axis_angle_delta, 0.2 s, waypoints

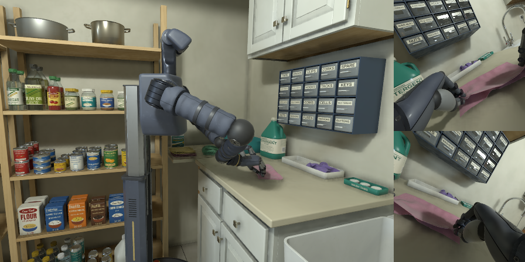R 505 31 935, 55 24 -80, 82 0 57, 0, tips 14 41 125, 21 50 126, 4 47 125, -13 47 122, -27 49 109. L 496 232 936, 55 -24 -80, -82 0 -57, 0, tips 13 -40 125, 22 -51 126, 4 -49 126, -12 -47 122, -27 -49 110. Base. Camera 288 -1078 1286, -9 99 -13, 100 10 1

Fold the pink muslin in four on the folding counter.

right position: 0.1 0.0 0.0; thumb: 0.2 1.1 -0.4; index: -0.1 -0.6 -0.3; middle: 0.0 0.1 -0.2; ring: 0.0 0.3 0.0; little: 0.0 0.3 0.0
left position: 0.0 0.0 0.0; thumb: 0.3 -1.3 -0.4; index: -0.2 0.5 -0.3; middle: 0.0 0.2 -0.2; ring: 0.0 -0.4 0.0; little: -0.2 -0.4 0.1
base: 0.0 0.0 0.0
